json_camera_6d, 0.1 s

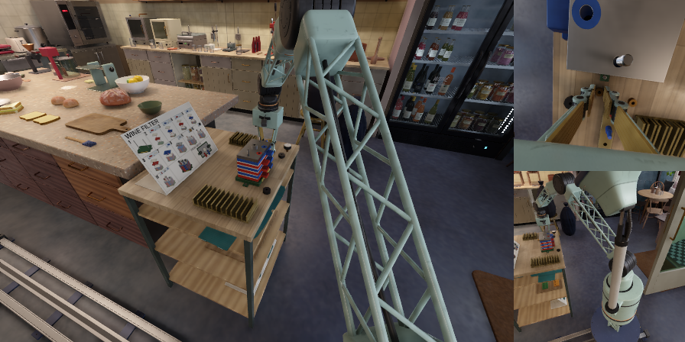R 50 -83 1096, 0 80 60, -92 -23 31, 22. Base. Head -16 37. Camera 1465, 0 -80 -60
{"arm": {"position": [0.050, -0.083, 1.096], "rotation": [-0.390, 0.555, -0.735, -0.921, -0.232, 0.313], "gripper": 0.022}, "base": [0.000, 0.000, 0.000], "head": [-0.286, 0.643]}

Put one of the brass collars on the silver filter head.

{"arm": {"position": [0.050, -0.083, 1.096], "rotation": [-0.390, 0.555, -0.735, -0.921, -0.232, 0.313], "gripper": 0.016}, "base": [0.000, 0.000, 0.000], "head": [-0.284, 0.643]}
